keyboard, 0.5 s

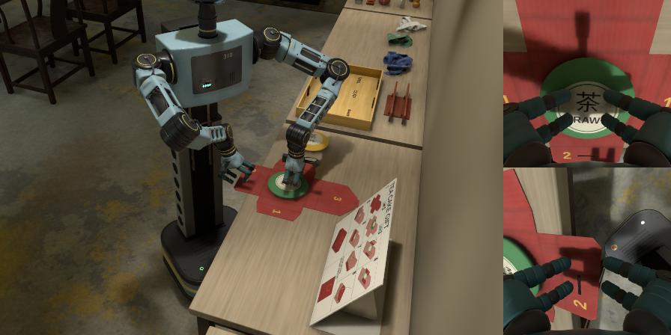R -16 1146 1331, 32 94 -11, -89 34 29, 36, tips 19 -26 111, 19 26 111, -19 26 111, -19 -26 111. L 185 1127 1309, 0 100 0, -32 0 -95, 36, tips 19 26 111, 19 -26 111, -19 -26 111, -19 26 111. Base. Camera 1157, 1 63 78, 100 -2 0

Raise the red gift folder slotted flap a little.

R> d4 f8 s5 e1 x1 L> a2 f16 s3 e1 x1
